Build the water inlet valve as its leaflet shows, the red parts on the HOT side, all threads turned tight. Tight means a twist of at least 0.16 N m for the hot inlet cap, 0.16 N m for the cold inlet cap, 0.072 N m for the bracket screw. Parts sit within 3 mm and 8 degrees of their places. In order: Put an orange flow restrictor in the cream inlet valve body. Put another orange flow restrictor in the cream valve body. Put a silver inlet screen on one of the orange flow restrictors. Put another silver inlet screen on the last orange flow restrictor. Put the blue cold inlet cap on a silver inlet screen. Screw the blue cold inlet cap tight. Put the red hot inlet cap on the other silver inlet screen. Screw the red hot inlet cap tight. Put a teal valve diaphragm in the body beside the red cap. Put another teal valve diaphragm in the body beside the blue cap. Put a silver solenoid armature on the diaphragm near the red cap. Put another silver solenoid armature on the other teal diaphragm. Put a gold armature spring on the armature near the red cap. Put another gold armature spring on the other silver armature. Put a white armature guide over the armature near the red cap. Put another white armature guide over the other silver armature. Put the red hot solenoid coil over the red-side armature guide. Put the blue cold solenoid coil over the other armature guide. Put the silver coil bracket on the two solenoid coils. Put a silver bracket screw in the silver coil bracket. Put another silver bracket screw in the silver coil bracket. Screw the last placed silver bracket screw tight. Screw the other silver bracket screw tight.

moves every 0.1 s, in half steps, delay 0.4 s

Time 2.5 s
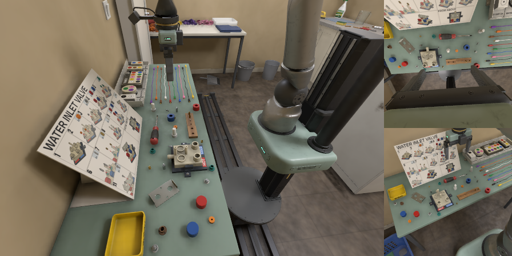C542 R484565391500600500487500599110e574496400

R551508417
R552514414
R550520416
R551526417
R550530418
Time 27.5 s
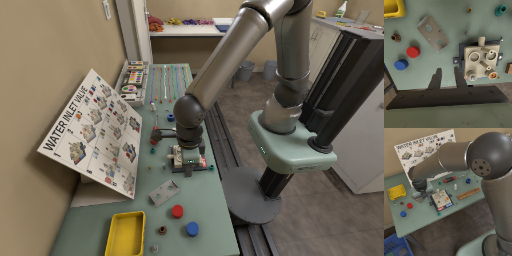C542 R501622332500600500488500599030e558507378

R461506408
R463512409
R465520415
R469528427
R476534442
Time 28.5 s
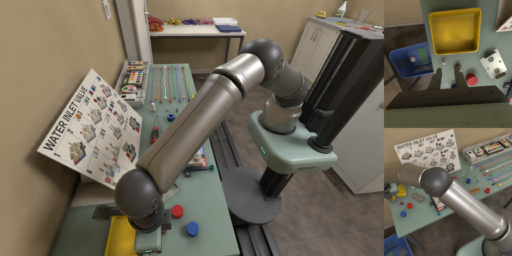C542 R481629287500600500488500599030e540539349

hold
hold
hold
hold
hold
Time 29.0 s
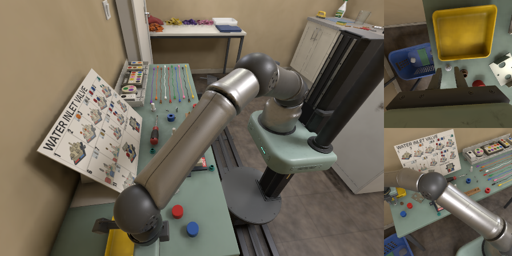C542 R481636284500600500488500599030e538545346

R500508500
R500516500
R498518501
R500516500
hold
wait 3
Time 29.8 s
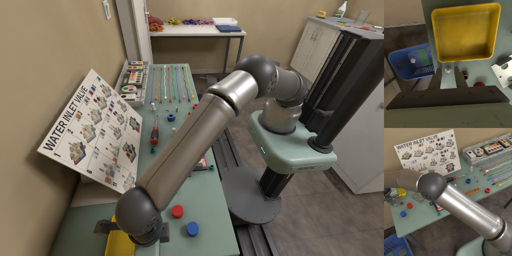C542 R480638284500600500488500599030e538546346

R500500500500500500480
hold
hold
R500500500500500500496
hold
hold
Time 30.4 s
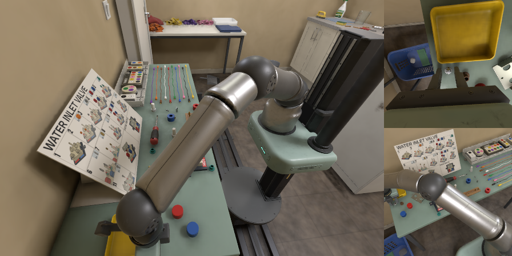C542 R481639284500600500488500599021e538547346

R500484503
R502464509
R510444528
R517434553
R525438575
R529454590
R532468600
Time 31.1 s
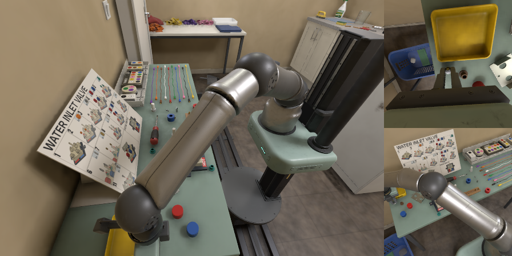C542 R481636285500600500488500599012e538544347

R533478604
R533486604
R533490604
R533494604
R533498604
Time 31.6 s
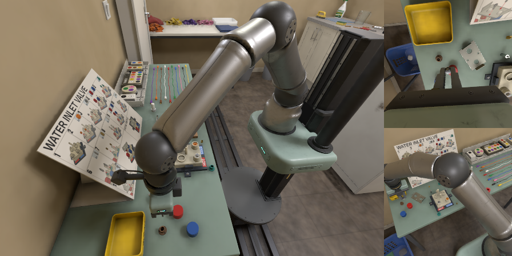C542 R488621306499600500488500599012e546522362

R533500604
R533500604
R532500600
R529500593
R524506581
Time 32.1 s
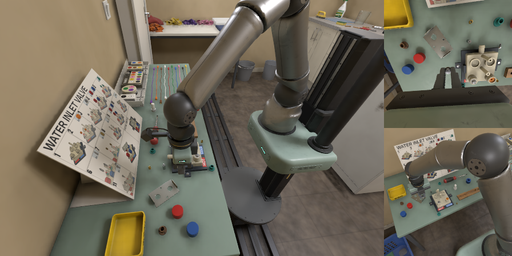C542 R497619335499600500488500599012e557507379

R521512568
R515520547
R508526529
R502524512
R501516502
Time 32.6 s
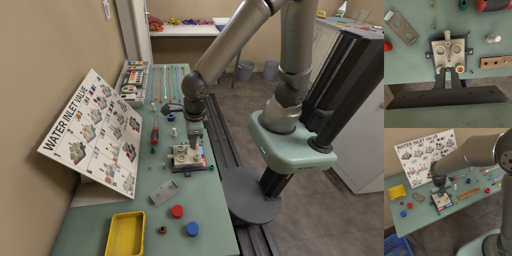C542 R506620362500600500488500599012e566500391

R500508500
R500502500
hold
hold
hold
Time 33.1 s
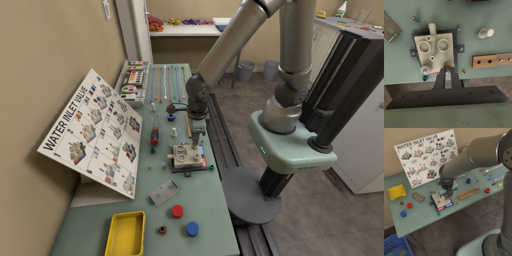C542 R508625369500600500488500599012e565500392

R500502500
hold
R500504500
R500506500
R500508500
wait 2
